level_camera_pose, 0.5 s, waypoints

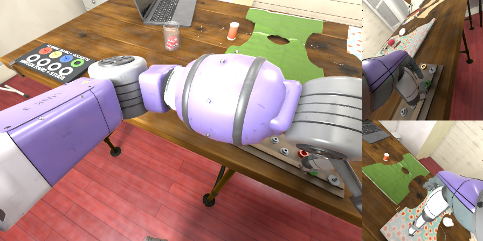R 421 44 239, 0 100 0, 20 0 98, 96, tips 15 -12 123, 21 106 124, 4 106 125, -13 107 122. L 271 327 115, 7 100 2, -97 7 -25, 2, tips 17 -34 107, 18 -59 108, 7 -43 75, -10 -40 66. Base. Head 11 55. Camera 354, 0 82 57, 100 0 0
R605511310500600500520500598096t500500500i500500500m500500500r500500500 L568582279507600502403507475002t500500500i500500500m500500500r500500500 B500500500 E500500

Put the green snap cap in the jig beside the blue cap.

L568586278507600501404507475002i499500500
